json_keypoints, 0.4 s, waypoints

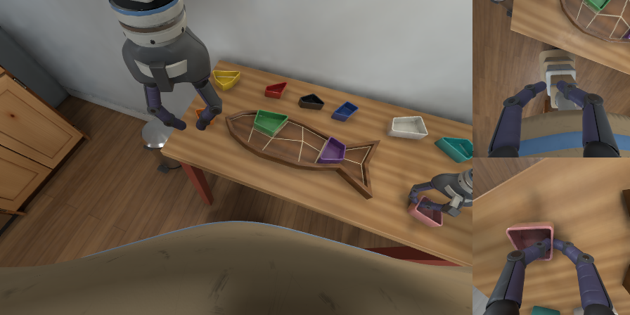R 215 -537 892, -3 -3 -100, 73 69 -5, 0, tips 0 -6 145, 0 8 146. L 273 73 1194, 0 0 -100, 0 -100 0, 16, tips 0 17 146, 0 -16 147. Base. Head 0 63. Camera 79 -3 1451, 45 0 -89, 0 -100 0
{"right": {"points": [218.5, -532.9, 1012.3, 207.3, -543.6, 892.9, 221.8, -529.9, 891.9], "thumb": [0.0, -5.9, 145.2], "index": [0.0, 7.7, 145.8]}, "left": {"points": [273.7, 73.1, 1314.4, 273.4, 55.3, 1194.4, 273.4, 91.3, 1194.5], "thumb": [0.0, 17.0, 146.1], "index": [0.0, -15.6, 146.8]}, "base": [0.0, 0.0, 0.000], "head": [-0.001, 1.098]}

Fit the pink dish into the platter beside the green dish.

{"right": {"points": [218.4, -532.2, 1037.8, 207.7, -543.4, 918.4, 222.1, -529.5, 917.5], "thumb": [0.0, 22.3, 126.2], "index": [0.0, -32.2, 116.0]}, "left": {"points": [273.4, 72.7, 1314.5, 273.2, 54.7, 1194.5, 273.2, 90.9, 1194.5], "thumb": [0.0, 16.1, 145.2], "index": [0.0, -15.9, 146.9]}}
